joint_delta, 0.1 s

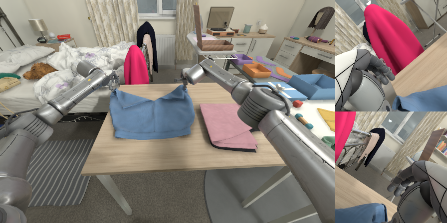R joints 83 16 -60 33 -135 34 -145, 926 41 842, 41 9 -91, 89 19 42, 60, tips 12 13 134, 25 89 135, 6 89 135, -11 89 132. L joints 48 56 -33 76 46 -52 28, 833 478 831, 26 1 -96, -96 -4 -26, 60, tips 12 -13 134, 25 -89 135, 7 -89 135, -11 -89 132. Torso joints 550. Base. Camera 141 16 1258, 75 12 -65, 16 -99 0

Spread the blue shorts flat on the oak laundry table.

R507505501506509510495501t499499500i500500500m501499500r500500500 L508505502505506488499501t500500500m500501500r500500500
